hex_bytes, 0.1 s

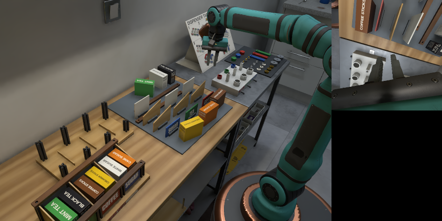R 248 602 1148, 1 100 0, -99 1 13, 20. Camera 780, 3 62 79, 100 -5 0

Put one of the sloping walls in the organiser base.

8E284B8A17FE7F8982D0F
